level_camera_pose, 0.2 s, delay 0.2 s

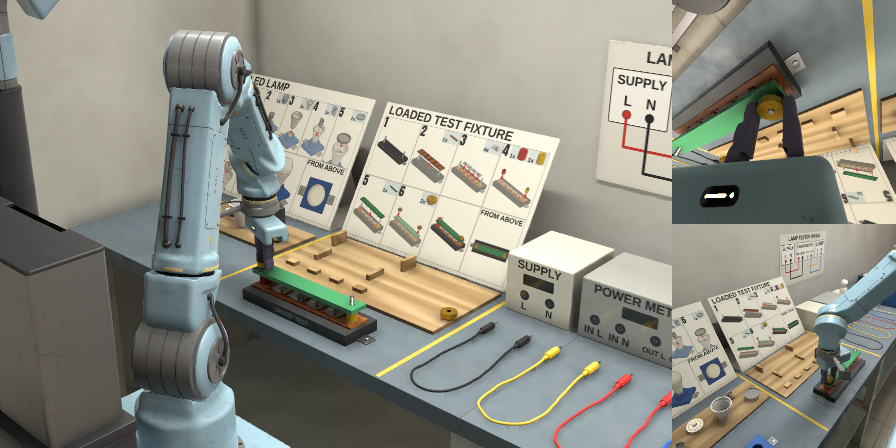R -141 663 1510, 1 100 0, -43 0 90, 27. Camera 736, 0 37 93, 100 1 0
R465666628501600500457500590027

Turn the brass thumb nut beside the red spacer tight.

R468666628500600500541500591017
